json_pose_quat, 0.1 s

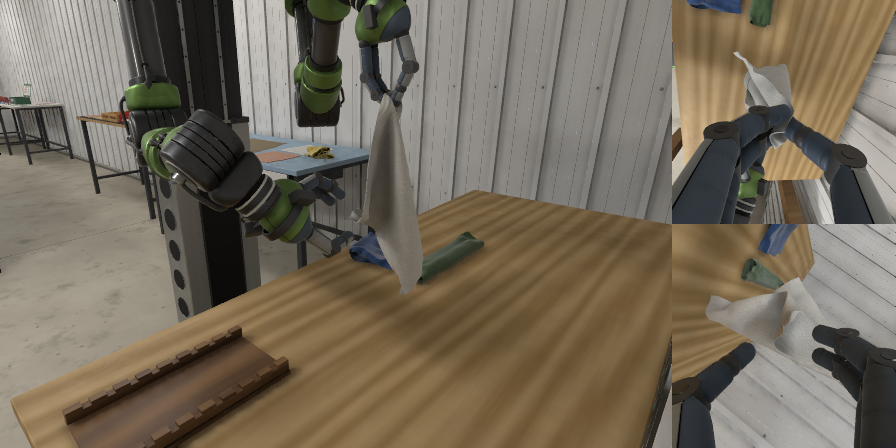R 550 -156 1069, -3 95 -32, -63 23 75, 51, tips 0 -35 145, 12 33 147, -12 33 147. L 555 -32 1241, 20 2 -98, 97 14 20, 0, tips 0 4 145, 12 -3 146, -12 -6 148. Base. Camera 974 -609 1279, -65 68 -34, 73 69 -1
{"right": {"position": [0.550, -0.156, 1.069], "rotation": [0.183, -0.278, 0.762, 0.555], "gripper": 0.051, "thumb": [0.000, -0.035, 0.145], "index": [0.012, 0.033, 0.147], "middle": [-0.012, 0.033, 0.147]}, "left": {"position": [0.555, -0.032, 1.241], "rotation": [0.069, 0.653, 0.750, 0.076], "gripper": 0.000, "thumb": [0.000, 0.004, 0.145], "index": [0.012, -0.003, 0.146], "middle": [-0.012, -0.006, 0.148]}, "base": [0.000, 0.000, 0.000]}

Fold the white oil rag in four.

{"right": {"position": [0.549, -0.148, 1.065], "index": [0.012, 0.034, 0.146]}, "left": {"thumb": [0.000, -0.027, 0.124], "index": [0.012, 0.020, 0.133], "middle": [-0.012, 0.021, 0.132]}}
